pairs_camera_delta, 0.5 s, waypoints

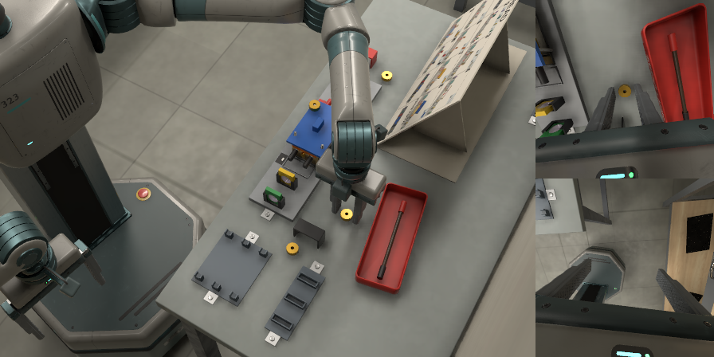R -357 225 1258, 5 51 86, -69 63 -34, 128. L 165 69 1462, 5 51 86, 85 43 -31, 38. Base. Camera 2198, -5 -51 -86

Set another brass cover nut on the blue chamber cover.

R: position x=+0 y=-1 z=+0 rotation rx=+0.0 ry=+0.0 rz=+0.0 | L: position x=+0 y=+1 z=+3 rotation rx=-0.2 ry=+0.2 rz=+0.1 grip=-25 | base forward=+0 left=+0 turn_left=+0.0
